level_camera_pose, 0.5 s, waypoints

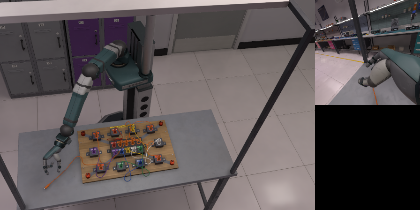R -407 1726 904, 24 59 -77, -93 -9 -36, 26, tips 15 18 125, 15 76 125, 7 44 74. Base. Camera 1846, 8 77 63, 100 -10 0
R398931476524559423407491464026t500500500i500500500m500500500 B500500500

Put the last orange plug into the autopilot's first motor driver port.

R392935474523550417404500473026m500500499
